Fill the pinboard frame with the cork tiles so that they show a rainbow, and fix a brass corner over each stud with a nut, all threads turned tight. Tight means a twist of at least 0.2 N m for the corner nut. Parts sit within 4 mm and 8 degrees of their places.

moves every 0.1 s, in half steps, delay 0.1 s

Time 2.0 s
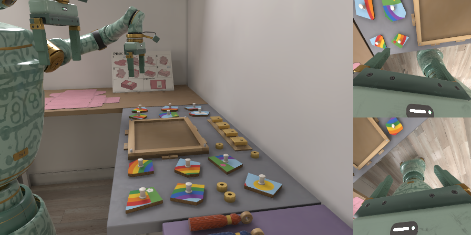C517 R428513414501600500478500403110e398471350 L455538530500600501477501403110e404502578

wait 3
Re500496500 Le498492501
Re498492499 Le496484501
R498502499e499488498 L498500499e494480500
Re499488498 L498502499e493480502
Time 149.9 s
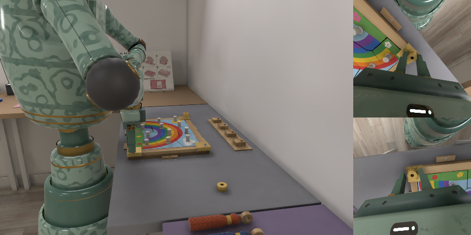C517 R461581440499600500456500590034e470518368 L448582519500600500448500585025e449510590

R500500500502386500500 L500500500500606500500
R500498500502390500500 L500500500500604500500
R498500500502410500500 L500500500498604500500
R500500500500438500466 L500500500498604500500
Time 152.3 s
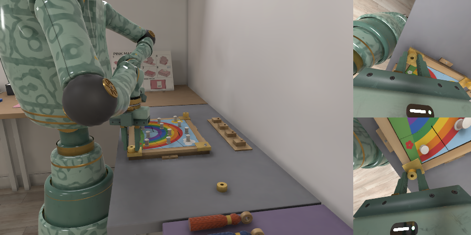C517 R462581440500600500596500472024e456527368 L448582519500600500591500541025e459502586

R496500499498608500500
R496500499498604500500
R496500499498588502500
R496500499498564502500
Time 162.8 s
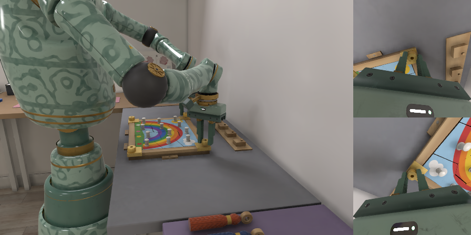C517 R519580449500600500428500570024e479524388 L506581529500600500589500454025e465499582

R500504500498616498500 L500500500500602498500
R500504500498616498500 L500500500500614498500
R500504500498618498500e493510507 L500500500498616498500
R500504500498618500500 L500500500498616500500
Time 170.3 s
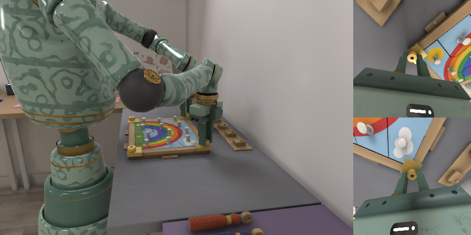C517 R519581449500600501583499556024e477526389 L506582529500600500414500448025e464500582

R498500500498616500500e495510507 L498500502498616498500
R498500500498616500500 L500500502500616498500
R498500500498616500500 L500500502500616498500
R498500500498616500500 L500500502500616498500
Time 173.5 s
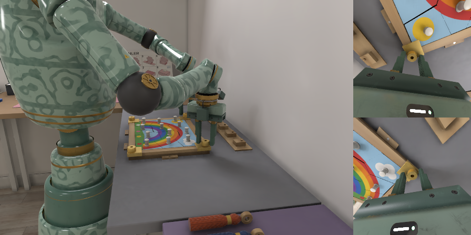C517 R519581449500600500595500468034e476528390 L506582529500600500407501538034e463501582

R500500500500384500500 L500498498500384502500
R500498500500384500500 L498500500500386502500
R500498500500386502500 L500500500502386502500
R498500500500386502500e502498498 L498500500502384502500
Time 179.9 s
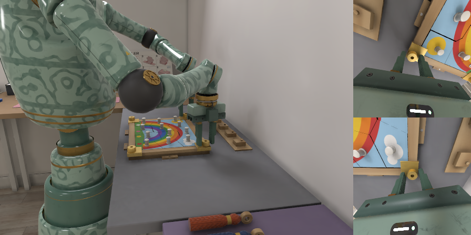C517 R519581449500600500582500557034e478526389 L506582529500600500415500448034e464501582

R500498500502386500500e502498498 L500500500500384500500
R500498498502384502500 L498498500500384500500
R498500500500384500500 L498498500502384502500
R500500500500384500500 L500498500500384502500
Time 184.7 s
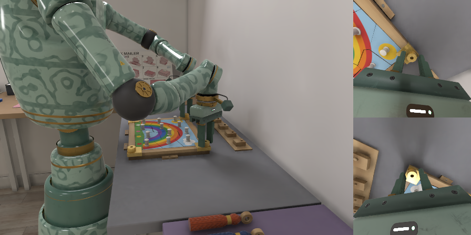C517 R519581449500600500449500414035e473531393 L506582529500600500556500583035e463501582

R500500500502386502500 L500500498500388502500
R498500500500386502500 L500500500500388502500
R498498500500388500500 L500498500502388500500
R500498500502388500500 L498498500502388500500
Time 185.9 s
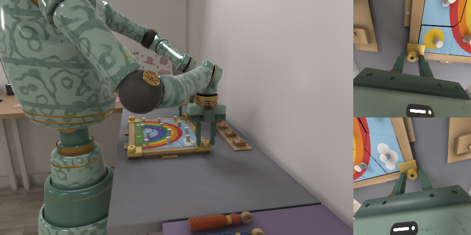C517 R519582449500600500595500532034e477526389 L506582529500600500401500486035e464501582

R500498500502388502500 L500498500500532500500
R500500500502388502500 L500500500500570500500
R500500500502386500500 L500500500500592498500
R498500500500386500500 L500500500498602498500
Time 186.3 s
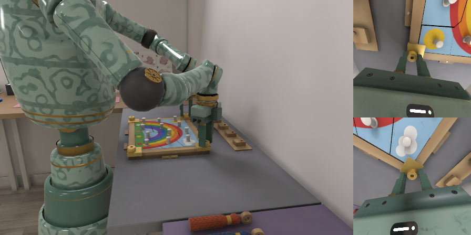C517 R519581449500600500542500591034e478525389 L506582529500600500401500513025e464501582

R498498500500388500500 L498500500498606498500
R500498500502388500500e502498498 L498500500500606498500
R500500500502390502500 L498500500500606498500
R498500500500410500500 L498500500500606498500
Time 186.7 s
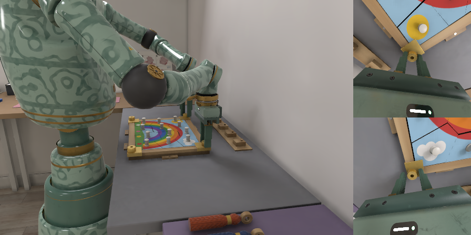C517 R519581449500600500463500593034e479524388 L506582529500600500437500578025e464502582

R498498500500438500466 L498500500498606500500e502496500
R500498500500486500500 L498500500498604500500
R500498500500532500500 L498500500498602498500
R500498500500572500500 L498500500498586498500
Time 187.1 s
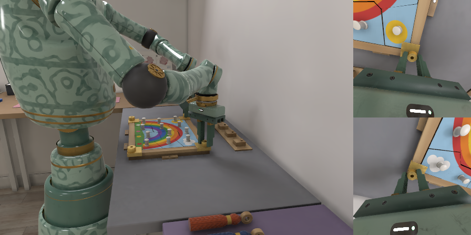C517 R519581449500600500434500575025e479524388 L506582529500600500498500600025e464501582

R500500500500596500500 L500500500500564500500
R500500500498608498500e493510505 L500500500500536500500
R500500500498610498500
R500500500498610498500
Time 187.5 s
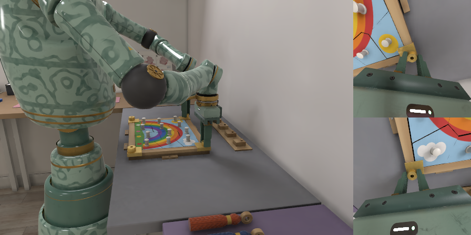C517 R519581449500600500500500600025e478525389 L506582529500600500543500590025e464502582

R500500500498610498500
R500500500498610500500
R500500500498608500500e493508505
R500500498498608500500
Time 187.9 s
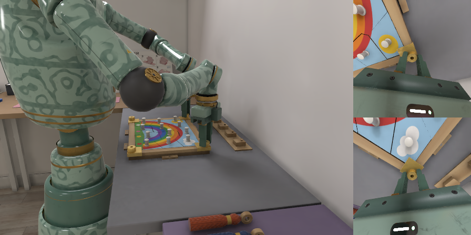C517 R519582449500600500571500570025e477526389 L506582529500600500543500590025e464502582

R500500498498610500500
R500500498498610500500
R500500498498610500500
R500500498498610500500e493510507
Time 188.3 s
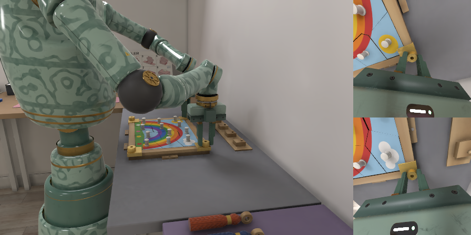C517 R519582449500600501600500500025e476527390 L506582529500600500543500590025e464502582

R498500498498610500500
R498500500498608500500
R498500500498608500500
R498500500498610500500
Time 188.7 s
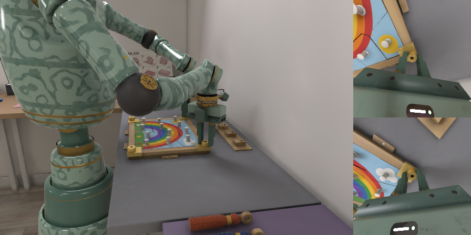C517 R519582449500600500571500429025e475529391 L506582529500600500543500590025e464502582

R498500500498610500500e491510509
R498500500498610500500
R498500500498606500500
R498500500498588500500
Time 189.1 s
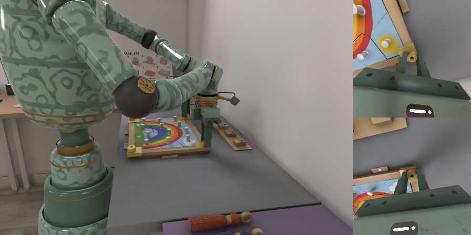C517 R519582449500600501500501400025e473531392 L506582529500600500543500590025e464502582

R498500500498564500500
R500500500500536500500
hold
hold
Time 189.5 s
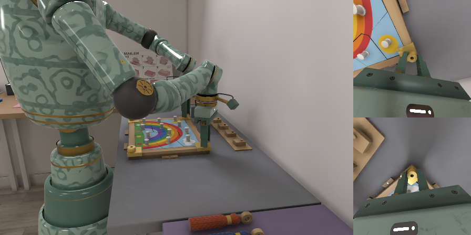C517 R519582449500600500463500407025e473531393 L506582529500600500543500590025e464502582

L500498500500516500500
L500498500500534500500
L500498500500542500500
L500498500500540500500
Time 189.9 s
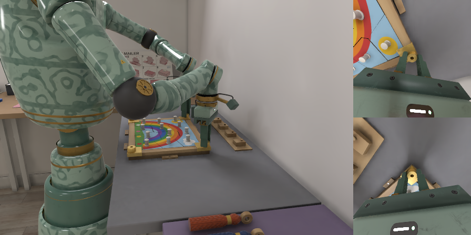C517 R519582449500600500463500407024e473531393 L506582529500600500553500585025e464502582

L500498500498526500500
hold
L500500500500504500500
hold
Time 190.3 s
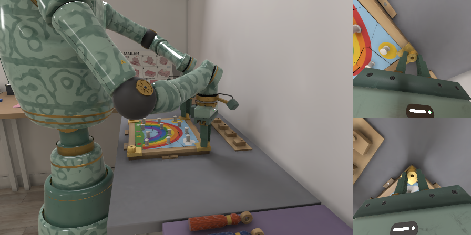C517 R519582449500600500462500407024e473531393 L506582529500600500567500574025e464502582

R500500500498502500516 L500500500500502500516
hold
hold
L498498500
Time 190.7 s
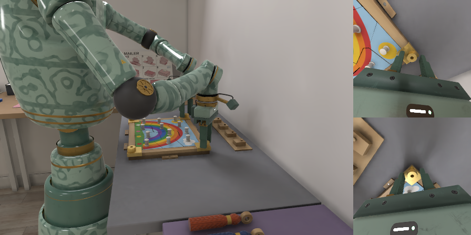C517 R519582449500600500462500408040e473531393 L506583529500600500568500574041e464502582

R498498500
R498494500 L498494500
R500488500 L500488500
R500476500 L500476500
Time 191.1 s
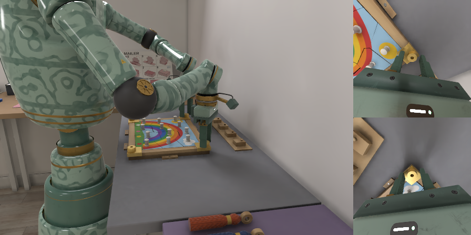C517 R519581449500600499462499408040e473531393 L506581529500600500568500573041e464501582

R498466498 L498466502
R494462487e502492484 L490464511
R488462472 L478464523
R476458446 L458458546500502500500
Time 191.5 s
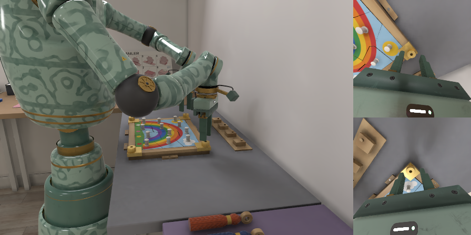C517 R518574446500600500462500408040e474529389 L504574531500600500568500573041e462497586

R466452420500500500540 L443452566500502500540
R459458409500500500540 L436458577500500500540
R463468413500500500540 L436472575500500500540
R473484437500500502529e466478442 L451486555502500500537
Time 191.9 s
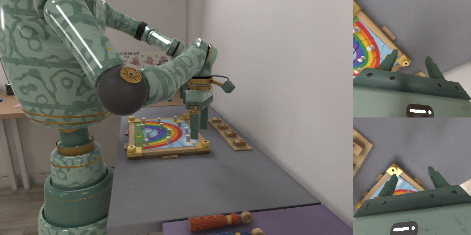C517 R511566431501600500462500408093e471524375 L493567543501600499568500573082e452492597

R484494461 L470494534
L487500516
R499500494 L495500505500500502500
hold
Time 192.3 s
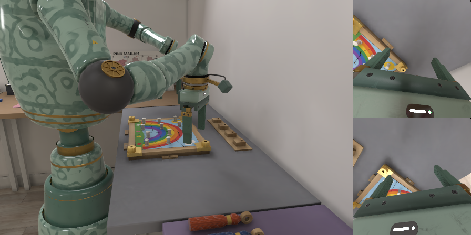C517 R509564424500600500462500408110e465520367 L488565550500600500568500573110e443489603

L500500500
hold
hold
hold
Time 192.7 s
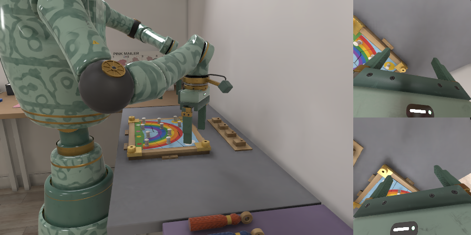C517 R509564424500600500462500408110e466520367 L488566550500600500568500573110e443489603

hold
hold
hold
hold
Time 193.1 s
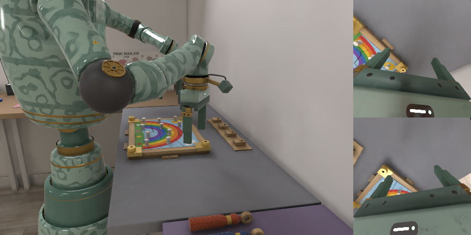C517 R509564424500600500462500408110e466520367 L488566550500600500568500573110e443489603

done
